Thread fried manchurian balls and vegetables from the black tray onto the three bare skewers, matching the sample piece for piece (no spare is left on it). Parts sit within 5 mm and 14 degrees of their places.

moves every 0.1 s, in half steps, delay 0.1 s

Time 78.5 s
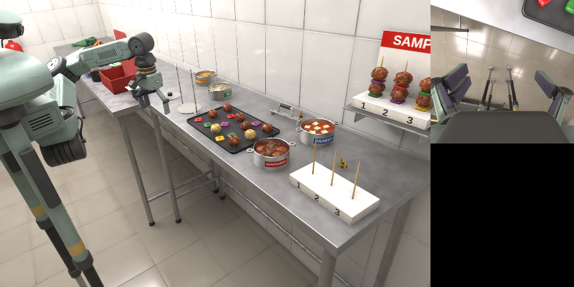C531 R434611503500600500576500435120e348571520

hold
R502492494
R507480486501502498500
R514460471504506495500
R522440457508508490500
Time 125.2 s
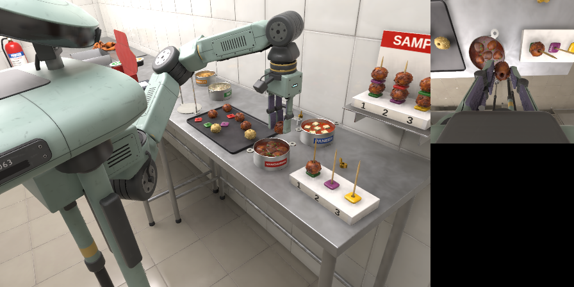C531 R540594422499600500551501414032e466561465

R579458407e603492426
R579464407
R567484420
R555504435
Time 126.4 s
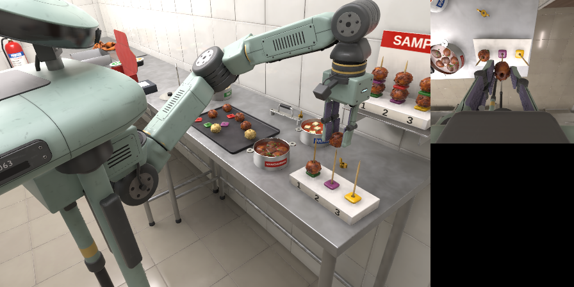C531 R564589394500600500551500414032e495559443

R501518498
R500524500
R500530500
R500546500
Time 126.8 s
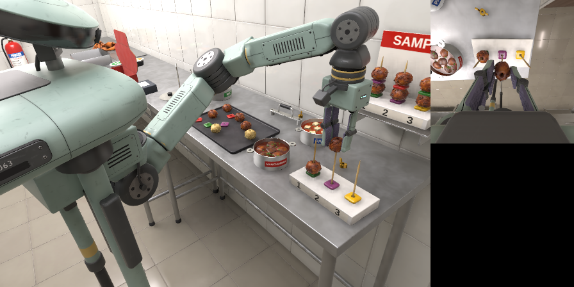C531 R564593393500600500551500414032e496561444

R500566500
R499576502
R500578500
R500566500
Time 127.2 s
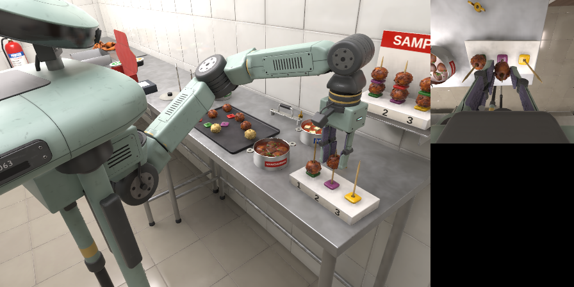C531 R564606393500600500551500414032e496566448

R500552500
R500532500
R500520500
R500510500
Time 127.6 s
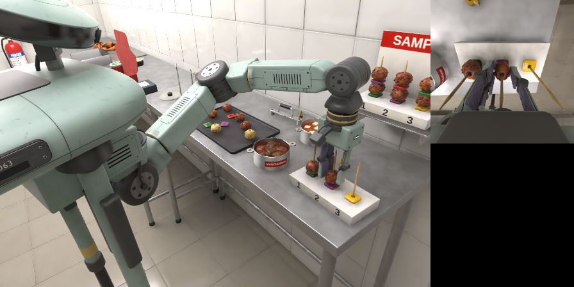C531 R564616393500600500551500414032e496571451

R500504500500500500513
hold
R500500500
hold
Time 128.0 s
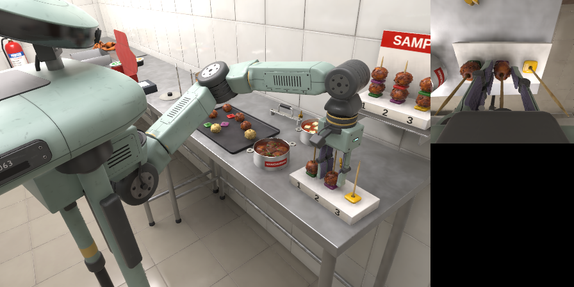C531 R564617393500600500551500414040e497571451

hold
hold
R500482500
R500460500500500500503
R500426500e494462481
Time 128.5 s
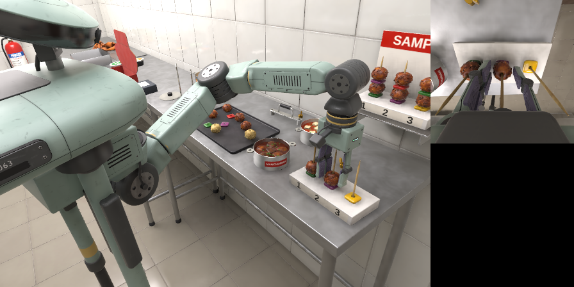C531 R564616393500600500551500414045e496571451

R499398502
R495380509
R487384525
R471412558
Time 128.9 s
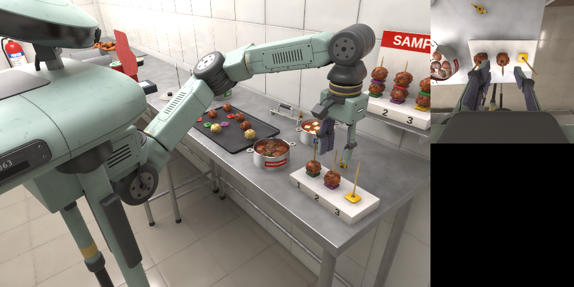C531 R564596394500600500551500414048e495562446

R457450593
R447492615
R444520616
R444534616
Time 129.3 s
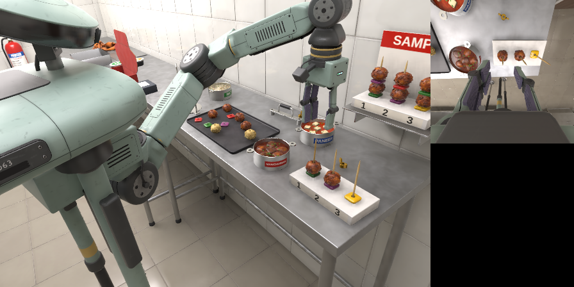C531 R556584411500600500551500414048e484559454

R443540620e415530567
R444540618
R444540618
R445538614
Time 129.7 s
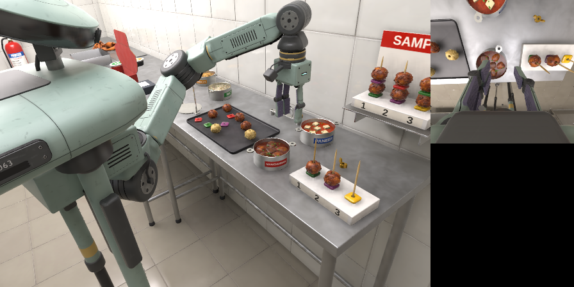C531 R544592435500600500551500414048e467566468

R444540618e419534537
R444540616e411512524
R444540616e416510517
R444542616e426524516
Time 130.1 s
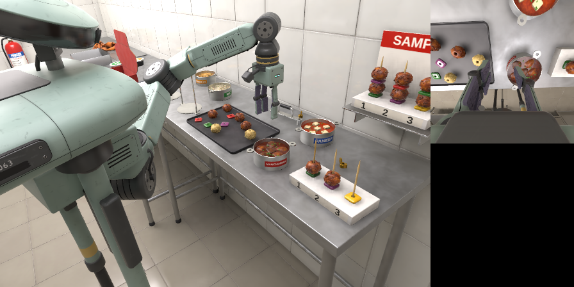C531 R532600459500600500551499414048e449572476

R447546613
R456548595e446520509
R463550576e451504502
R478544543e468502499
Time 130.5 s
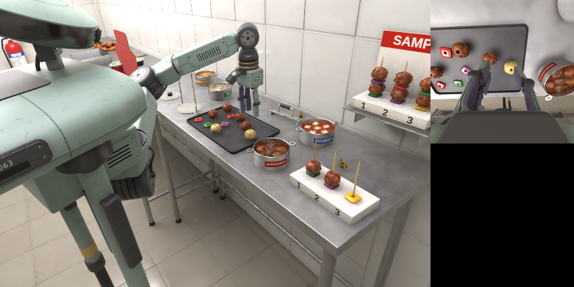C531 R521610482500600499551499414048e435578479

R492536516
R499522504
R500510500
R500502500
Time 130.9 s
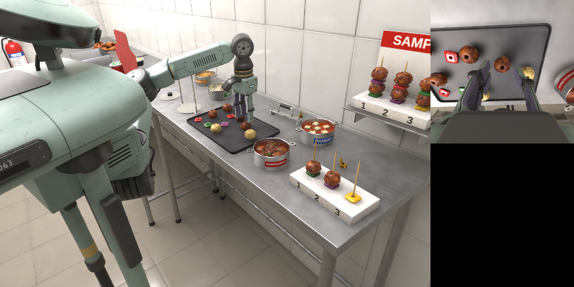C531 R518618488500600500551500414048e431579479

hold
hold
R500512500
R501524498
R501532498
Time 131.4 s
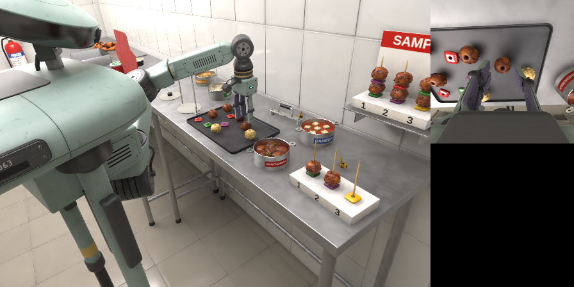C531 R518618488500600500551500414048e431579479

R500530500
R500522500
R500514500
R500508500
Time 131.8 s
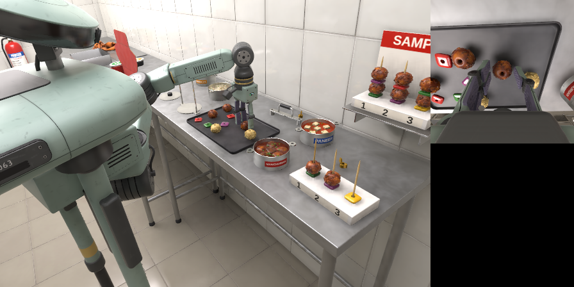C531 R518624488500600500551500414048e430582480

R500504500500500500482
hold
hold
hold
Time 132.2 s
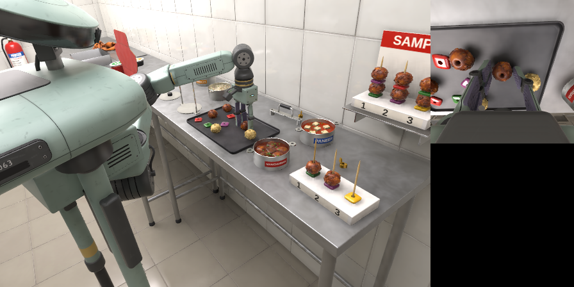C531 R518626488500600500551500414041e430583480

hold
hold
R500498500
R500484500
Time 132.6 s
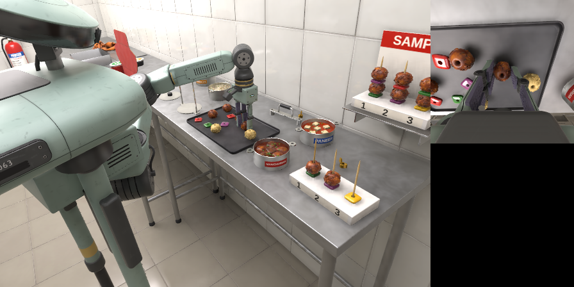C531 R518625488500600500551500414033e430583480

R501464498
R509436482
R520416461
R535418432
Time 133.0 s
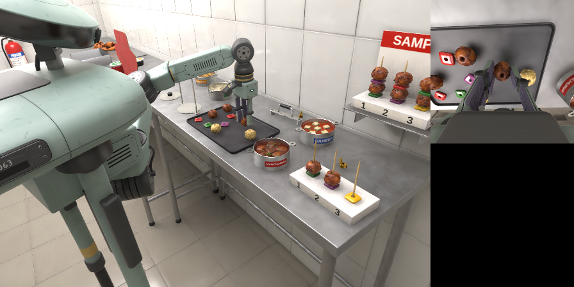C531 R518619487500600500551500414032e431579479

R545434408
R552450393
R556458388
R558464385e569460473
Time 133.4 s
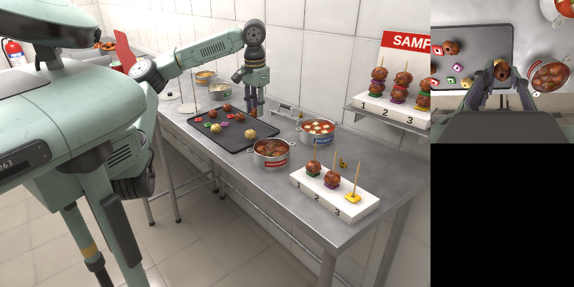C531 R527604469500600500551500414032e442570476

R557468387e568460469
R557470387
R558470385
R558468383e592494462
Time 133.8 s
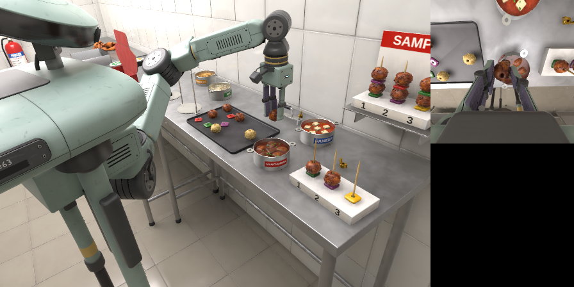C531 R539597446499600501551501414032e457562469

R558468385e594496457
R558468385
R555468386
R556468382e592498431
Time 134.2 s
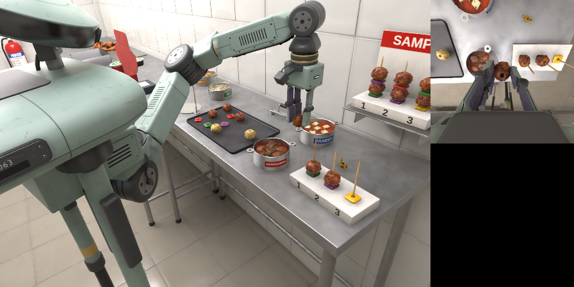C531 R551590422499600500551501414032e476559460

R557470387e590504426
R560476385
R554482388
R548500400
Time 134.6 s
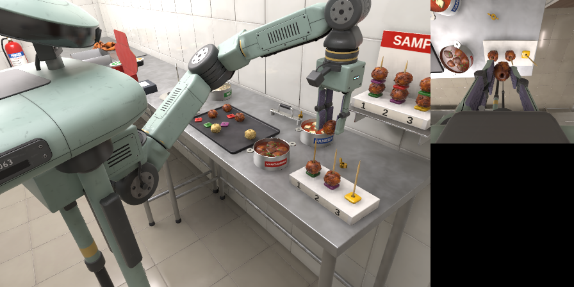C531 R564584397499600500551501414032e495558443

R541516421
R524528456
R510530482
R503522499
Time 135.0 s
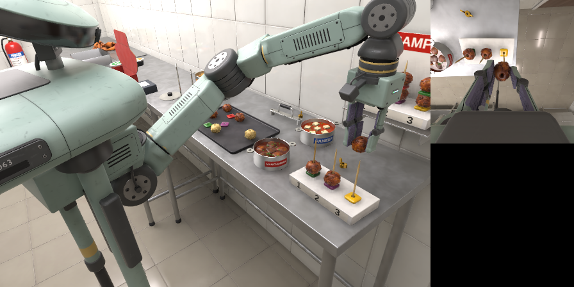C531 R572586380499600500551501414032e504559429

R501512503
hold
hold
R500500500
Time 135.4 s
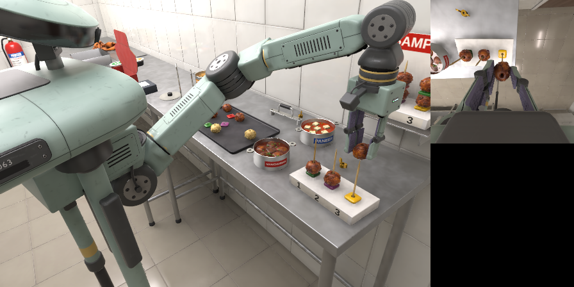C531 R572589380500600500551500414032e505560431

hold
R500502500
R500508500
R500516500
R500524500
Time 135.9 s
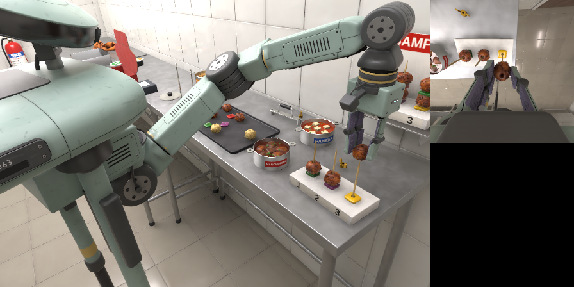C531 R572590380500600500551500414032e505560431

R500530500
R498546499
R500564500
R500578500
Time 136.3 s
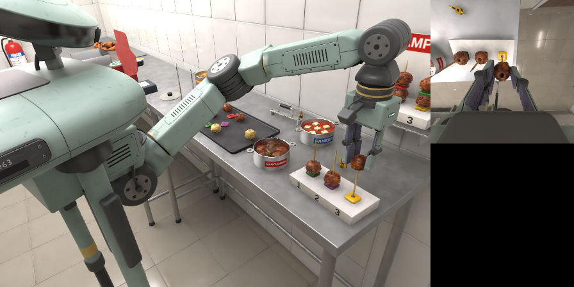C531 R572598380500600500551500414032e505563434

R500578500
R500564500
R500550500
R500534500
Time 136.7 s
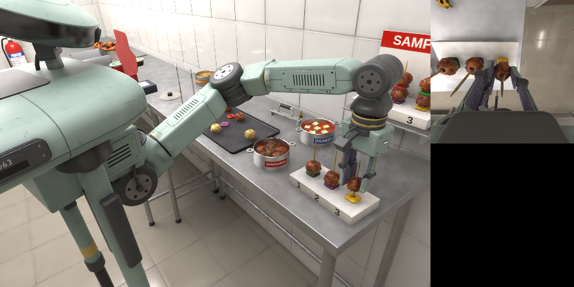C531 R572613380500600500551500414032e506569438

R500520500
R500510500
R500504500500500500513
hold
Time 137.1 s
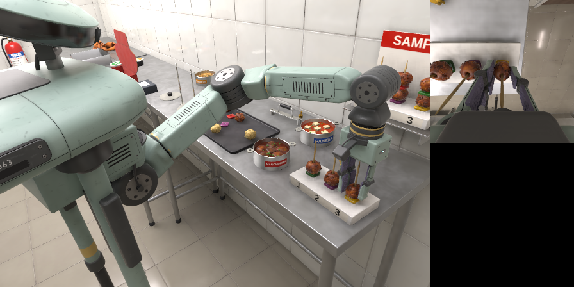C531 R572617380500600500551500414032e506572440

hold
hold
hold
hold
R500484500
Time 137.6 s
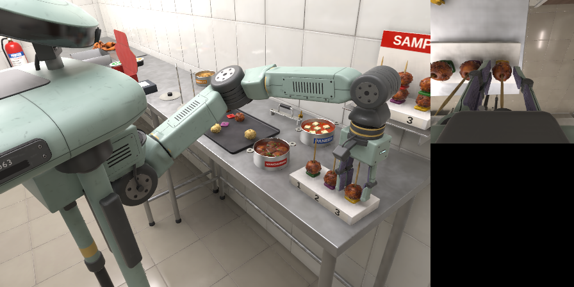C531 R572617380500600500551500414045e506572440

R500462500500500500494
R500430500
R498404499
R495384507500498500500
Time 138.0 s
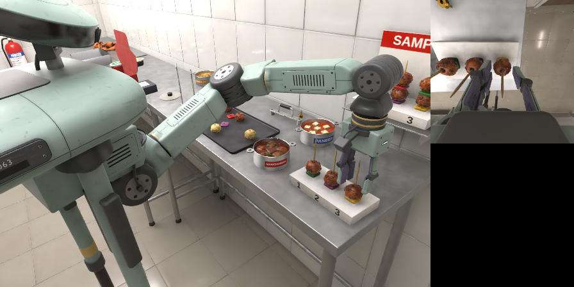C531 R572609380500600500551500414040e506569438

R489384519500496500500
R471404547500492500500e461452508
R452438576500488500500
R439474601502486501500
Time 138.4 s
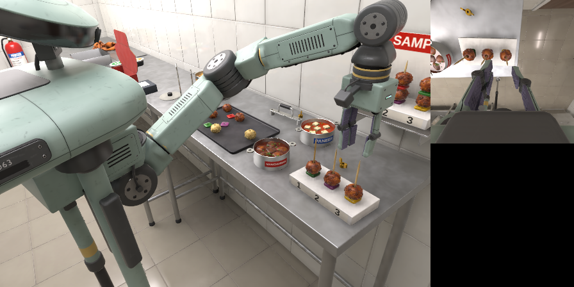C531 R569586385500600500554500416039e502559435

R435502611502484501500
R433522612500480500500
R433528612499478502500
R432530610499478502500
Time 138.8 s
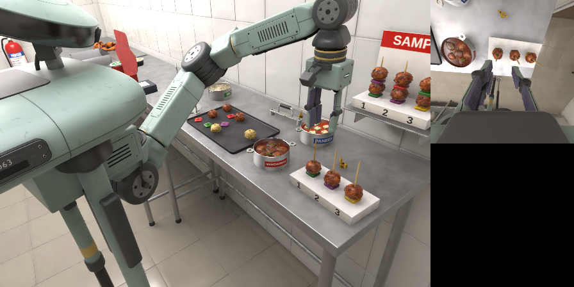C531 R556585406501600500563500423039e485557452

R434532610499478502500
R433532612499478502500e403520559
R433530612501478503500
R432530610501476503500
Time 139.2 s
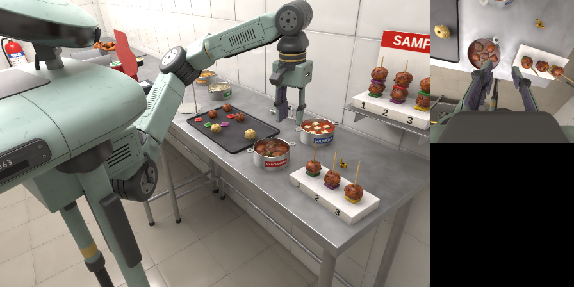C531 R542591429501600500575499433039e466562466

R432530610500476500500
R434528608500478500500
R434528610501478503500
R434528608501478503500
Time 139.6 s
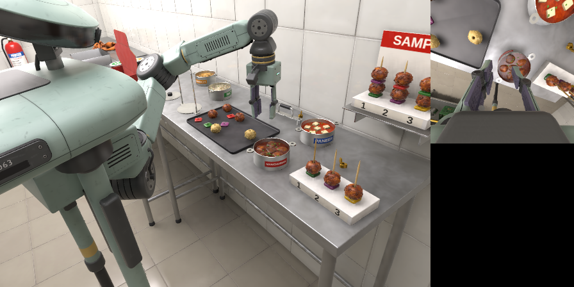C531 R528597452501600500585499447039e446568474

R434530608502478501500
R435530606500480500500e421514502
R435530606500482500500e423494490
R434532608502482501500e429500490
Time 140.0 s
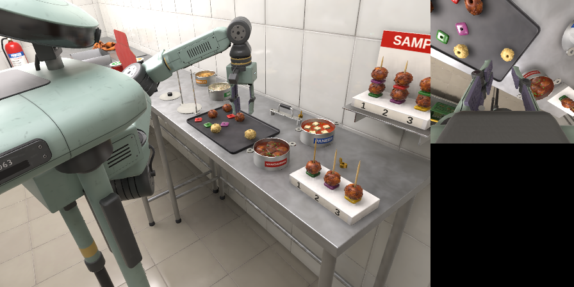C531 R514603474500600500592499460039e429574477

R436536605502484501500e444518497
R447542585502488501500
R460544566502492501500
R478540539
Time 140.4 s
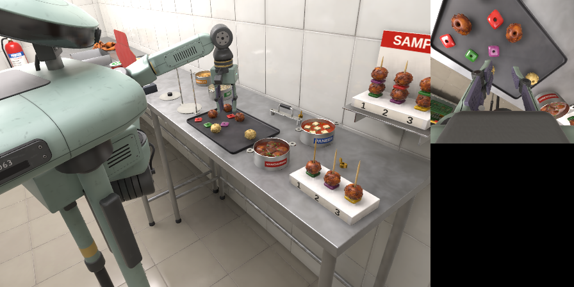C531 R501611495500600500596500471039e417576476

R492532516
R499522502
R501510498
hold
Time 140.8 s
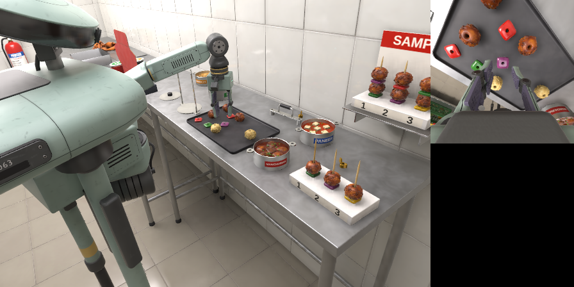C531 R498617500500600500596500473039e414580477

hold
hold
R502514501500498500500
R504528499
R503540499
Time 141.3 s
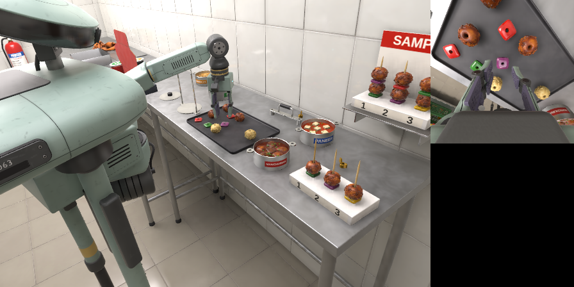C531 R498619500500600501596500473039e414581477

R501540498
R500532500
R500520500
R500510500
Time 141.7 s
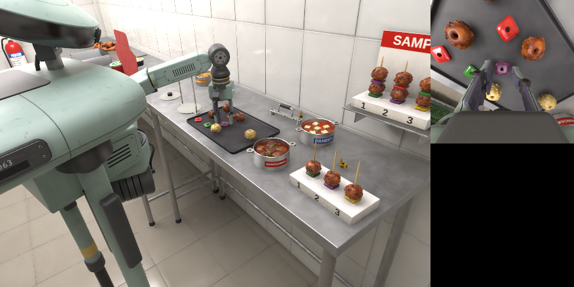C531 R498626500500600501596500473039e413585478

R500506500500498500486
hold
hold
hold
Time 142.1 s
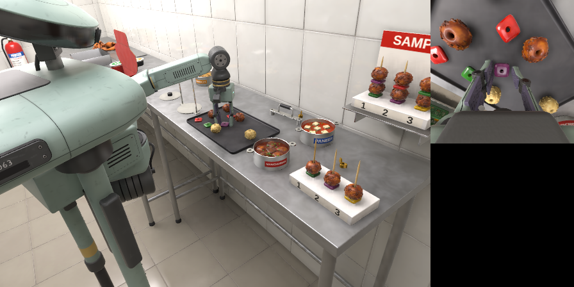C531 R498628500500600501597500474036e413585478

hold
hold
R499496502
R500482500
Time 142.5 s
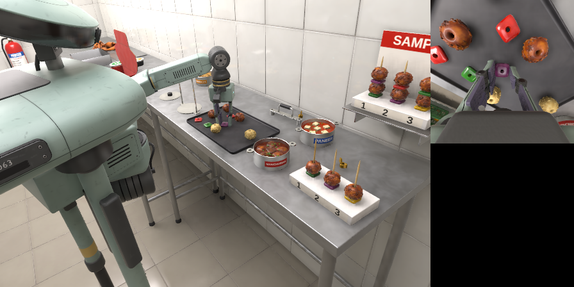C531 R498628500500600501597500474028e413585478

R501462498500502500500
R506430489500506500500
R515404476500508500500
R531400449500514500500
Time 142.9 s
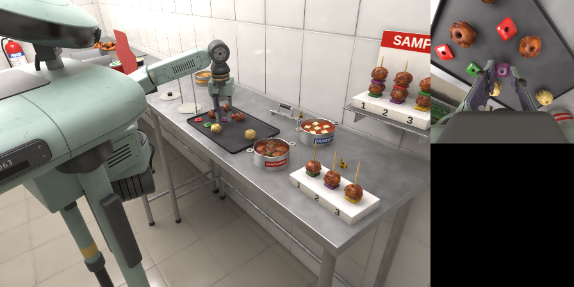C531 R499620499500600500596500473028e414582477

R548412424499520502500
R559436404499524502500
R565454394500524500500
R570468387498528499500
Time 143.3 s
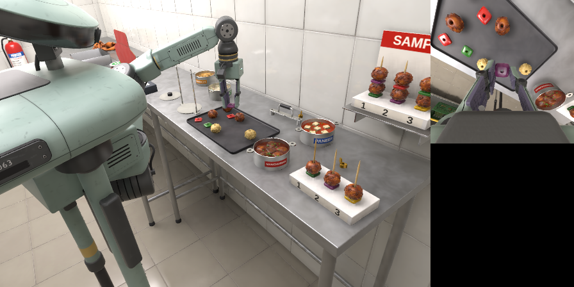C531 R508602485500600500592501460028e424572475

R570474385498530499500e573470492
R570478385500530500500
R570478387500530500500
R570476387498530499500
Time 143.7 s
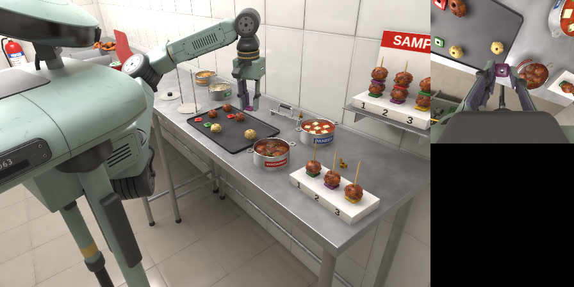C531 R522596461500600501582501442028e438565474

R570476387498530499500
R570476385498530499500
R570478385498528499500e594476455
R572480387499524497500
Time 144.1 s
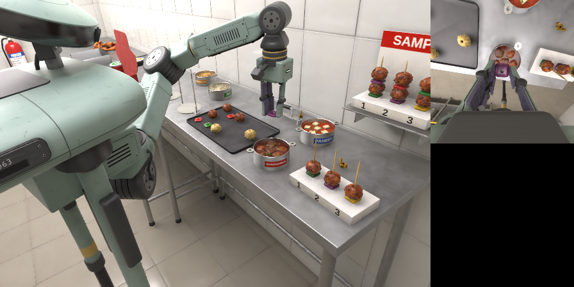C531 R537591437499600500567501426028e459561468

R569482389501522498500e599496448
R561492400500518500500e599514454
R553504415500514500500
R534516446
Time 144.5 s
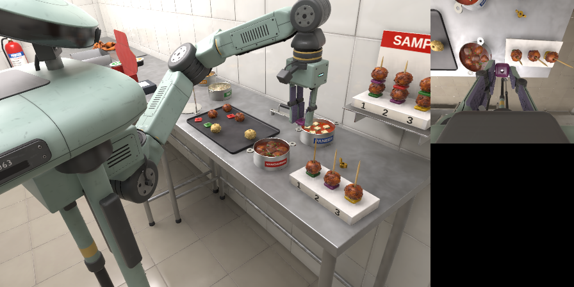C531 R551587414499600501554501416028e479559457

R516520474499502497500
R505518493
R503512499
hold
